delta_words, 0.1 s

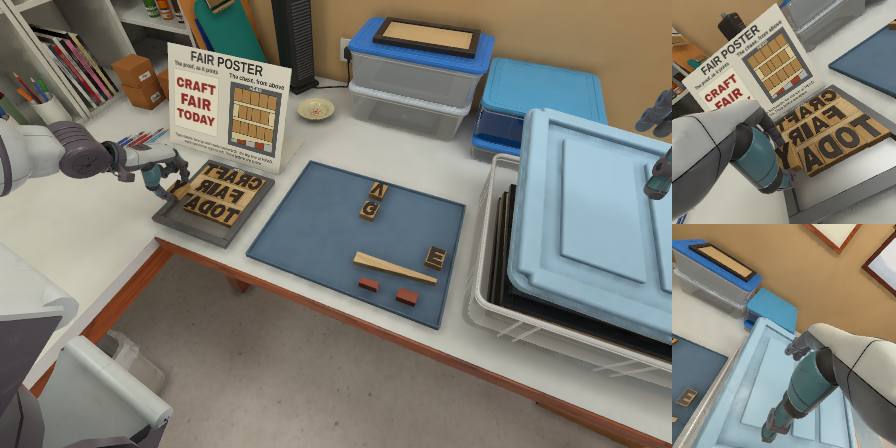R 420 265 320, 0 100 0, 50 0 87, 119, tips 21 -14 152, 30 130 154, 6 130 155. L -429 600 580, 2 100 6, -38 7 -92, 28, tips 21 -25 153, 22 -91 154, 9 -55 78. Camera 1464, 0 80 60, 100 0 0

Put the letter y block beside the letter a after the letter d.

R right 1 down 1 tipaway 0t500500500i500500500m500500500 L left 9 down 12 away 1 tipleft 1 close 15t500488498i501512498m500500500
